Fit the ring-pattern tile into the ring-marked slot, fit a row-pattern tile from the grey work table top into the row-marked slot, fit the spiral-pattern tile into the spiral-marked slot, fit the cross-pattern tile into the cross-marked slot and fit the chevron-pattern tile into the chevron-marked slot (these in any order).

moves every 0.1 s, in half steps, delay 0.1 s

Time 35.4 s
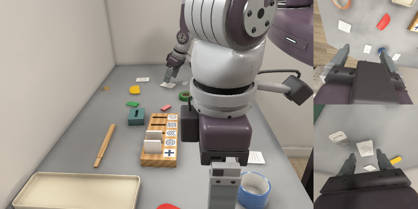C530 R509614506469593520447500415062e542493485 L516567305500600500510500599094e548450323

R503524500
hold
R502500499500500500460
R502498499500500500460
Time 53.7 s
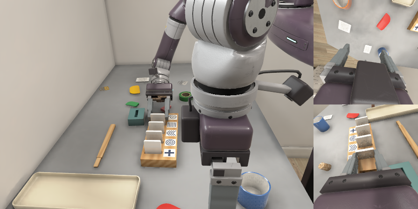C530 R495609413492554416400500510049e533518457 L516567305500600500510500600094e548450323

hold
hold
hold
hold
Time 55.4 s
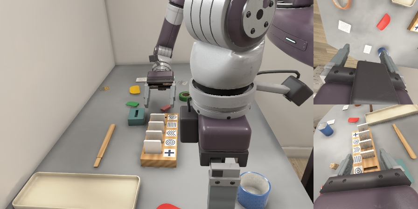C530 R497597419489557418402505517080e533505459 L516567305500600500510500599094e548450323

R584460571508566441500
R594478577507576437500
R596486577506578435500
R598490576504580436500
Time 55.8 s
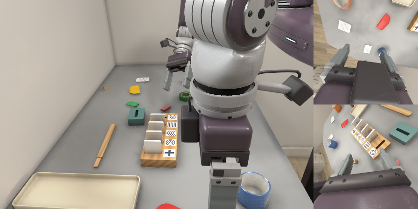C530 R514589433476568431431538561080e541485468 L516567305500600500510500600094e548450323

R598494576503580438500
R600500575501582439500
R601504574501584442500
R602506571499586443500
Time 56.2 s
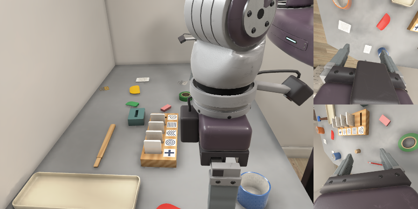C530 R535588449472580447497554584080e552474477 L516567305500600500510500599094e548450323

R602508568496586442500
R601508567495586444500
R600510562494586446500
R600514559493588448500
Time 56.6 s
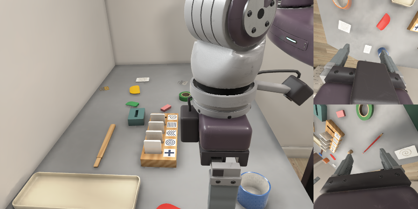C530 R555590463477589461565544561080e564470489 L516567305500600500510500599094e548450323

R602520555490588447500
R596538547490582450500
R587560542491574454500
R569568531492558466500
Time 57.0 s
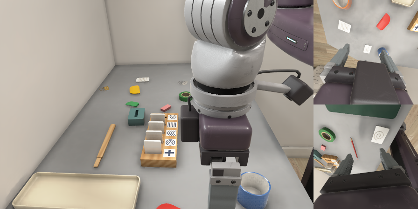C530 R575596474487593465598517507080e577473504 L516567305500600500510500599094e548450323

R550560522493542475500
R531542514498524484500
R516522508500512490500
R507508502
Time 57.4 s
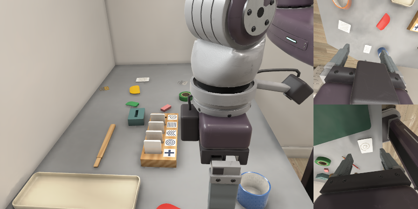C530 R584606477491593463598502481080e585486514 L516567306500600500510500599094e548450323

hold
hold
hold
hold
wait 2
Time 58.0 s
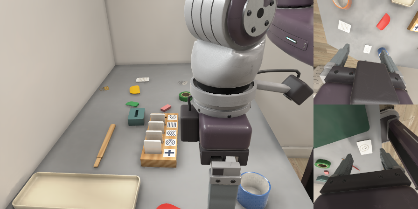C530 R584608478492593464598500479080e585487514 L516567305500600500510500599094e548450323

hold
R502500499
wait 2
R498514491500500500482
R496532485
R496548485
R497556490501500502500
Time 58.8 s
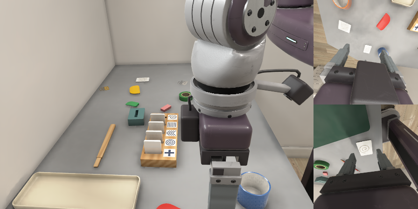C530 R584611476493593464598500479062e584490513 L516567305500600500510500599094e548450323

R499544496
R502522499
R503508500
R501502502500500500460
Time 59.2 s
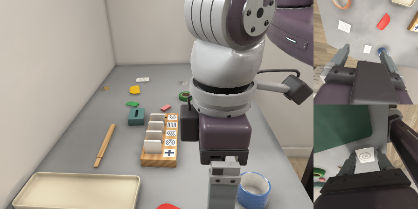C530 R583620475492593464598500479062e583500512 L516567306500600500510500599094e548450323

R500500500500500500460
R500500500500500500460
R500500500500500500490
R500498500501500502490
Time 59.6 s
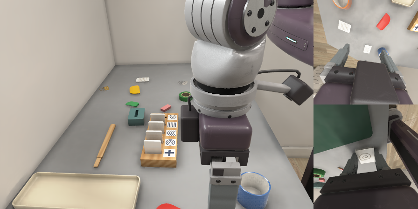C530 R583620475492593464598500479049e583500512 L516567305500600500510500599094e548450323

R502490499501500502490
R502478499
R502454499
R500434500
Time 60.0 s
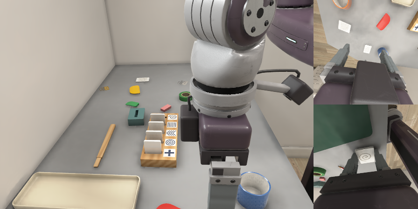C530 R583619475492593464598501479049e583498512 L516567305500600500510500599094e548450323

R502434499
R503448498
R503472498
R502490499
